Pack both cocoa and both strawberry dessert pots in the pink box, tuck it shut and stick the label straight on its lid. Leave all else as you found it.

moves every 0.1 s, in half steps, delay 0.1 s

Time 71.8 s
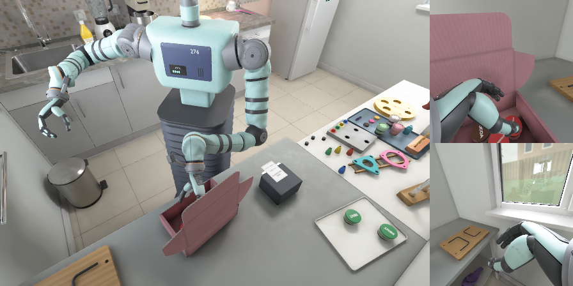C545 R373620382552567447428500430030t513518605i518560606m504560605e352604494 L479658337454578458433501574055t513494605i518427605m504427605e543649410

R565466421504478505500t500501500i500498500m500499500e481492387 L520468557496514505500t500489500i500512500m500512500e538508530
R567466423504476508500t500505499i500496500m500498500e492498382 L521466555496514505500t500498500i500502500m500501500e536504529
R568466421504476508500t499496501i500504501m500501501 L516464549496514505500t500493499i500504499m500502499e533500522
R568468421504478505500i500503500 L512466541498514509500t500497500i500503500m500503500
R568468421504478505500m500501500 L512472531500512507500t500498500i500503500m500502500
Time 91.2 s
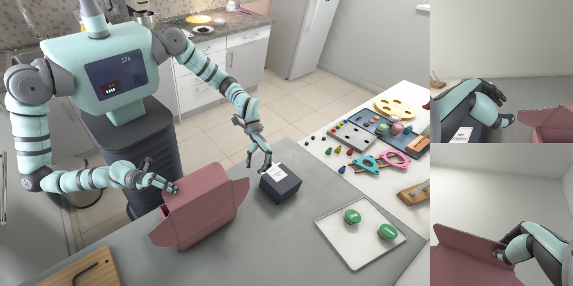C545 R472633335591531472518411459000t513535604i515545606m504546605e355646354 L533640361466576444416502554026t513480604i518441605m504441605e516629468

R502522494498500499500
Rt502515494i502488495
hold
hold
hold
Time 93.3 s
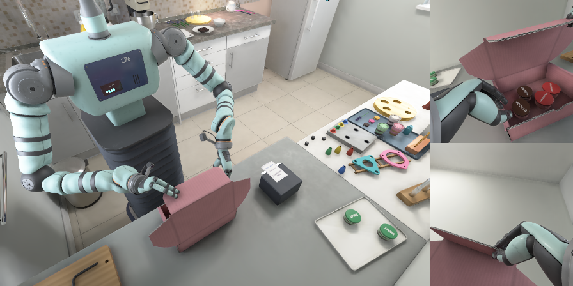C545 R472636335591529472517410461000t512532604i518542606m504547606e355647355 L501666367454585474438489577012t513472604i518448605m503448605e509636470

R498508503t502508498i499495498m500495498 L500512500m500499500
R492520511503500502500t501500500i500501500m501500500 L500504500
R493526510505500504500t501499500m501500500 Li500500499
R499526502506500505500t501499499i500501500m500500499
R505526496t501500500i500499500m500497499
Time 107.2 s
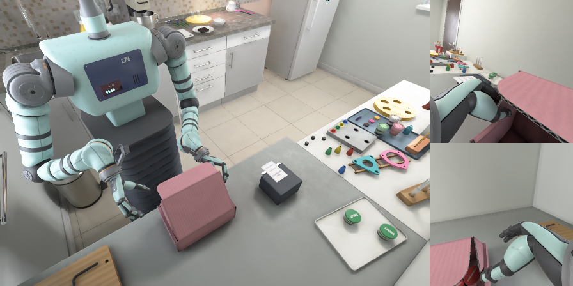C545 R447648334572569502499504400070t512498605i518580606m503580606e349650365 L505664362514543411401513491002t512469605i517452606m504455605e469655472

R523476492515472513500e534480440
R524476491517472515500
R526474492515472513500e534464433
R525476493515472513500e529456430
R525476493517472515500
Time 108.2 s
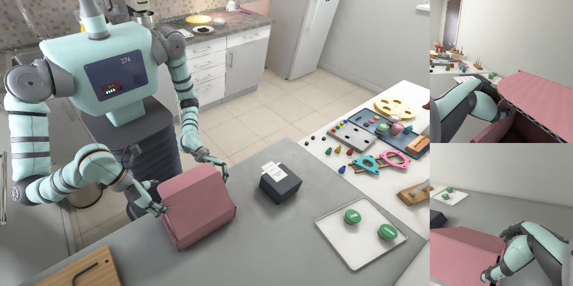C545 R462638334538577551544533417070t512498605i518580606m503580606e370634336 L505664362514543411401513491002t512468605i517452606m504455604e469655472

hold
R500496503500498500500
hold
R499498502
R504504505497502498500
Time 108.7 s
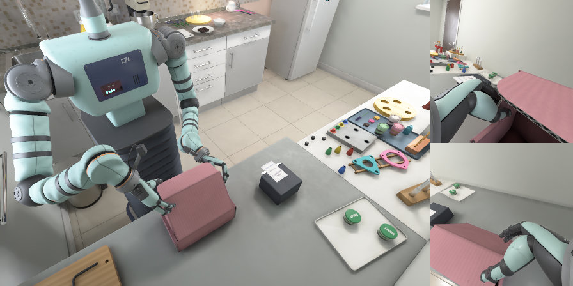C545 R464639335533578554548535420070t512498605i518580606m503580606e373633335 L505664362514543411401513491002t513468605i517452606m504455604e469655472

R512512514495502496500i500501500
R517518520494502495500t500501500
R522524521494502495500t500507501i499496501m500498500
R517526517495502496500t500502500i500498500
R510524510497502498500t500504500i500498500
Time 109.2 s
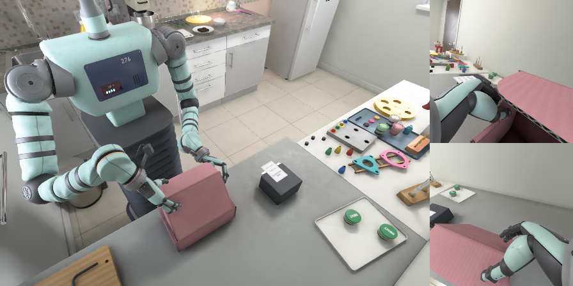C545 R468644339536579550548530418068t513500605i518580606m503580606e375637339 L505664362514543411401513491002t513468605i517452606m504455604e469655472

R504516505t501512500i500494500m500496499
R499506502498500499500t500499500i500501500m500499500
Rt500495499i500502499m499500500
Rt499493499m499501500
hold
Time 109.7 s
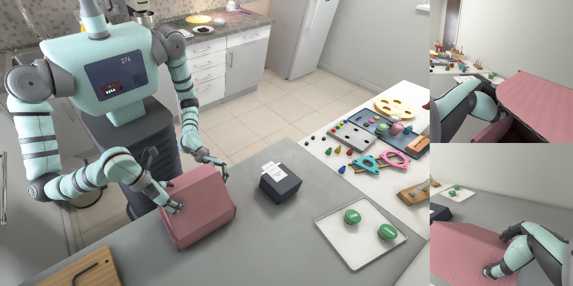C545 R470648340538579548548527417064t513501605i518578606m504579605e374639342 L505664362513544411401513491002t512469605i517452606m504455604e469655472

Rt500499500 Lt500498499
Rm500499500 Lt500499500i500502500
Rt500501500 Lt500501500i500499500m500499500
Lt500501500
Lt500502500i500498500m500498500
Lt500503500i500498500m500497500
Rm499498500 Lt500505500i500495499m500495500
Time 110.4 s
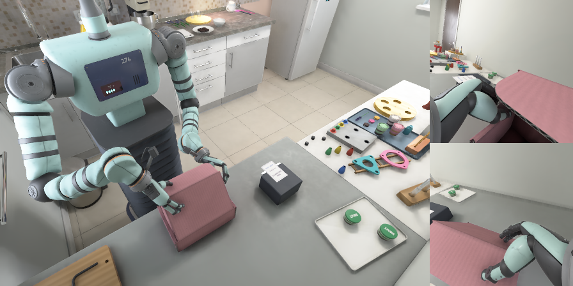C545 R470648340538579548548527417067t513500604i518579605m504579605e374639342 L505664362513544411401513492006t512470605i517450606m504454604e469655472

Lt500507500i500491499m500491501
Li500493499m500492501
Li500497500
Rm500498501
hold
Li500501500
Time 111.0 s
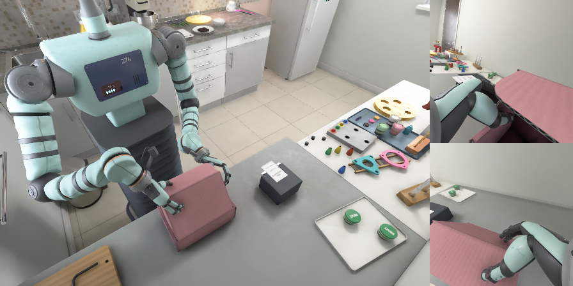C545 R470648340538579548548527417067t513500604i518579605m504579605e374639342 L505664361513544411401513492022t512478605i517443605m504444605e470655472

L492494514
Rm499497500 L483492527
L478490541
L476488549e486496547
L495486554e499492552
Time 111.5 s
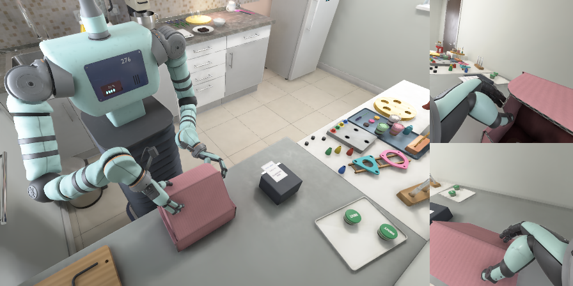C545 R470648340538579548548527417067t513500604i518579605m504579606e374639342 L500663370513544411401513492021t512478605i517443605m504444605e466655480

L519488556e512488551
L529490549e517488545
Rt500502500i500499500m500499499 L528492536e516490532
R500498503497500500500m500498499 L516494519e511494518
R499500502492500497500t500501500i500497500m500499500
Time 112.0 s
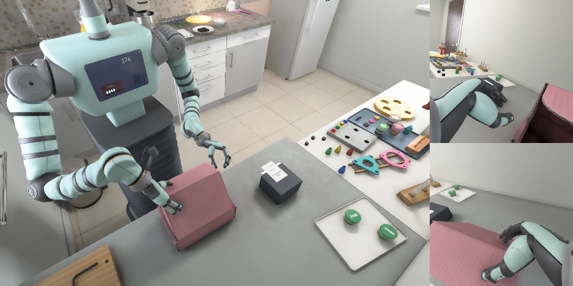C545 R470648340538579548548527417066t513500604i518578605m503578605e374639342 L506661380513544411401513492021t512478605i517443605m504444605e469652490

R498504503486500492500t500507501i500495501m500498501 L499496502
R496508505479500487500t500509501i500495501e480522527
R495510506473500483500t500509500i500496500m500497500
R497514508470500480500
R497516508470500480500i500497500m500496500
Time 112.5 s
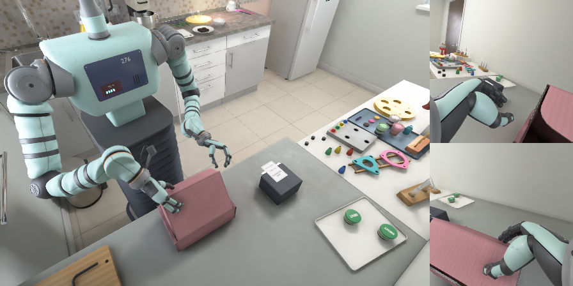C545 R470650340547582533550506414054t514507605i518572606m503576605e370643347 L506660380513544411401513492021t512478605i517443605m504444605e470652490

R494518508468500479500t499505500i500496500m500494500
R494520508468500479500t498505500i500495500
R495520511470500483500t498506500m500495500
R497514508481500489500t498506499i500496499m500496499
R498506503492500494500t498506499m500495499
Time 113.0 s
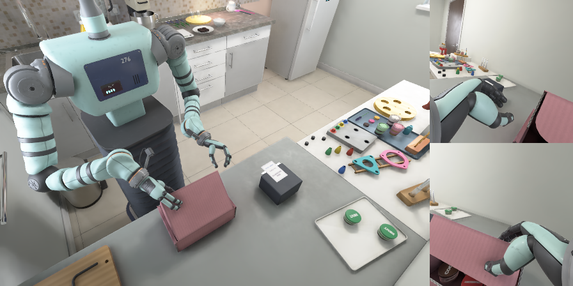C545 R469655342561579510549474417045t514511605i518567605m503571605e360648356 L506660381513544411401513492021t512478605i517443605m504444605e470652490

R500502500i500497500
Rt498505500i500497500m500496500
hold
Rt498504500i500498500
Rt498502500i500499500m500498500 L500498503t501501500i500499500m500498500
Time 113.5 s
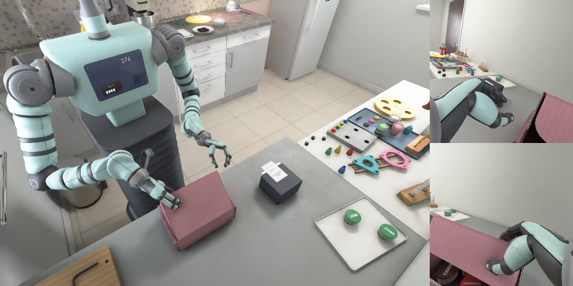C545 R469655342562578509548471417042t514513604i518565605m504570605e359648357 L506660381513544411401513492021t512478605i517443605m504444605e470652490

R496508505492500494500t499501500m500499500 L510496510504500495500t501502500i500498500
R492520511481502489500t500499500i500500499m500500499 L523492517507502490500m500498500
R489528515476502485500i500501500m500501500e472512539 L527490520515504483500
R489530515476500485500 L526492519519506477500
R492528511478500486500t499500500i500501500m500501500 L523494512522506474500
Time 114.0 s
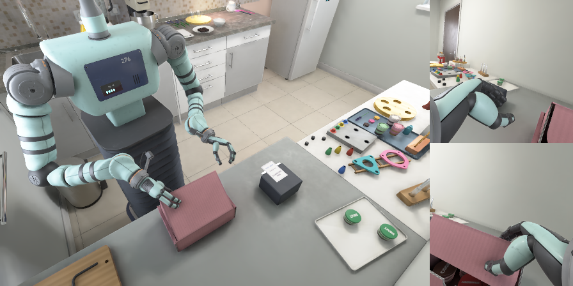C545 R467659344569572498544456422046t515511604i518566605m504571605e354650362 L511660384516550415403523496025t513480605i517442605m504442605e474650493

R493526510481500489500t499499500i500501500m500501500 L521496508523506472500e537484507
R494522508488500493500 L520498507523506475500e538484506
R497518508494500495500t498498500i500501500m500501500 L518500506523506475500e534486505
R497510510505500504500t498497500i500503500m500503500 L518498506523506472500e532486504
R497500518517500510500m500502500 L520498510523506472500e532482506
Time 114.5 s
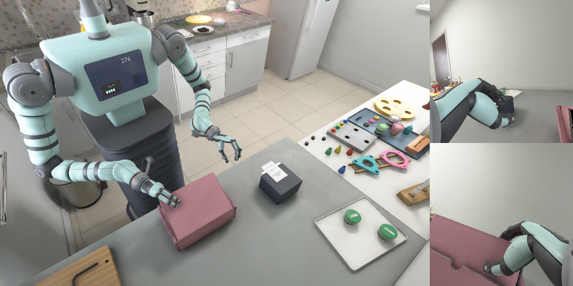C545 R466665346574567490541444428051t514508604i518569605m504575605e350652373 L517660387525562426412547509025t513480605i517442605m504442605e483646496

R496500519522500514500t499495500i499507500m500504500 L523500512522506474500e533480509
R494506515524500515500t500497500i499505500m500501500 L527498515522506474500e533478509
R493506510527500517500t500496500i499506500m500501500 L533498519523506475500e535472513
R494504508529500519500i500502500 L541498525525506473500e539466518
R495506506529500519500i501500500m499497500 L544498528523506472500e540464520
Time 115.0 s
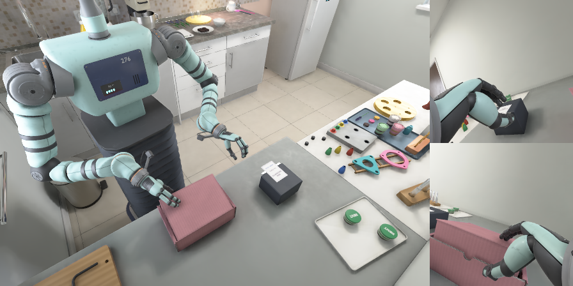C545 R464666351564577506547467418065t513504605i517578605m504584605e351651369 L526660392538569439428563527025t513480605i517442605m504442605e493640499

R498506503530500517500m499495500 L545500526522506474500
R499502502519500511500i500499500m499493501 L545500526522506474500
R499498502506500505500m499492501 L543500526523508472500
Rm499492501 L539500524522508474500
L539500524522506474500
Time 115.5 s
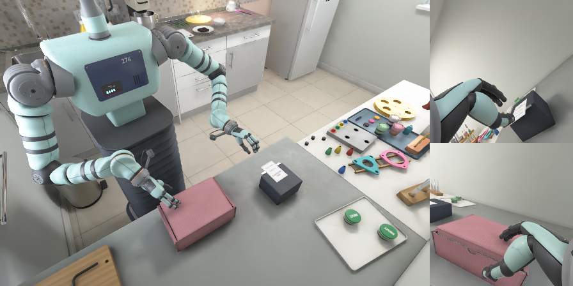C545 R464668352555581519549486414065t513503605i518577605m504582605e355651365 L539661400553569451448572546025t513480605i517442605m504442605e503630504

Rm499493500 L532498521518504479500e522470507
Rm499493500 L524498515515504483500
L513500509507502490500
Rm499493500 L503498502502500497500
hold
